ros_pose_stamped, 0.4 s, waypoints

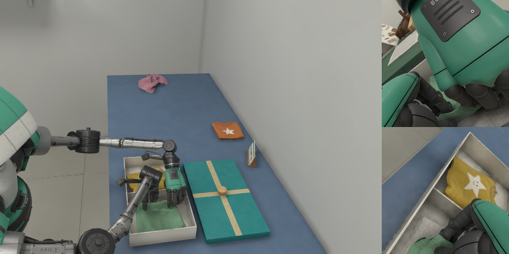R 497 154 37, 0 -16 -99, -2 99 -16, 0, tips 15 36 125, 21 50 125, 6 51 126, -13 48 122, -28 49 109. L 599 153 37, 0 -16 -99, -3 99 -16, 0, tips 16 -37 124, 22 -51 126, 5 -50 126, -13 -47 121, -27 -49 110. Base. Camera 422 -808 990, 20 83 -52, 98 -20 7
right_pose: {position: {x: 0.4969, y: 0.1538, z: 0.0373}, orientation: {x: 0.009, y: -0.997, z: 0.078, w: 0.001}}
right_gripper: {position: 0.0000}
right_thumb: {thumb_x: 0.0147, thumb_y: 0.0359, thumb_z: 0.1248}
right_index: {index_x: 0.0207, index_y: 0.0502, index_z: 0.1255}
right_middle: {middle_x: 0.0058, middle_y: 0.0510, middle_z: 0.1264}
right_ring: {ring_x: -0.0129, ring_y: 0.0476, ring_z: 0.1220}
right_little: {little_x: -0.0280, little_y: 0.0492, little_z: 0.1095}
left_pose: {position: {x: 0.5987, y: 0.1532, z: 0.0366}, orientation: {x: 0.015, y: -0.997, z: 0.079, w: 0.000}}
left_gripper: {position: 0.0000}
left_thumb: {thumb_x: 0.0164, thumb_y: -0.0371, thumb_z: 0.1244}
left_index: {index_x: 0.0222, index_y: -0.0512, index_z: 0.1260}
left_middle: {middle_x: 0.0051, middle_y: -0.0503, middle_z: 0.1259}
left_ring: {ring_x: -0.0127, ring_y: -0.0467, ring_z: 0.1214}
left_little: {little_x: -0.0272, little_y: -0.0488, little_z: 0.1096}
base: {forward: 0.0000, left: 0.0000, turn_left: 0.000}

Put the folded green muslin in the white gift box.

right_pose: {position: {x: 0.4970, y: 0.1535, z: 0.0374}, orientation: {x: 0.009, y: -0.997, z: 0.078, w: 0.001}}
right_gripper: {position: 0.0186}
right_thumb: {thumb_x: 0.0155, thumb_y: 0.0264, thumb_z: 0.1245}
right_index: {index_x: 0.0214, index_y: 0.0668, index_z: 0.1256}
right_middle: {middle_x: 0.0044, middle_y: 0.0668, middle_z: 0.1252}
right_ring: {ring_x: -0.0129, ring_y: 0.0664, ring_z: 0.1219}
right_little: {little_x: -0.0281, little_y: 0.0698, little_z: 0.1094}
left_pose: {position: {x: 0.5987, y: 0.1533, z: 0.0366}, orientation: {x: 0.015, y: -0.997, z: 0.079, w: 0.001}}
left_gripper: {position: 0.0185}
left_thumb: {thumb_x: 0.0154, thumb_y: -0.0262, thumb_z: 0.1243}
left_index: {index_x: 0.0209, index_y: -0.0676, index_z: 0.1261}
left_middle: {middle_x: 0.0042, middle_y: -0.0639, middle_z: 0.1246}
left_ring: {ring_x: -0.0137, ring_y: -0.0683, ring_z: 0.1225}
left_little: {little_x: -0.0281, little_y: -0.0673, little_z: 0.1098}
base: {forward: 0.0000, left: -0.0002, turn_left: 0.000}
